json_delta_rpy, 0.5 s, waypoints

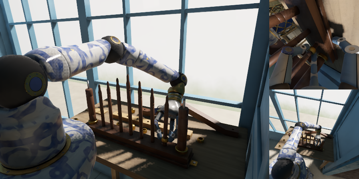R 435 -176 63, -73 -9 -68, 44 -83 -35, 56, tips 0 -23 146, 55 32 147, -19 11 147. Base. Camera -115 -400 473, 79 51 -34, 53 -85 -4

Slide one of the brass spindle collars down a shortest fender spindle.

{"arm": {"position": {"x": -0.3, "y": 0.8, "z": 0.9}, "rotation": {"roll": 0.0, "pitch": -0.3, "yaw": 0.0}, "grip": 0.42, "thumb": {"thumb_x": 0.0, "thumb_y": -6.9, "thumb_z": 2.6}, "index": {"index_x": 0.3, "index_y": 0.1, "index_z": 0.0}, "middle": {"middle_x": 1.0, "middle_y": 0.0, "middle_z": 0.0}}}
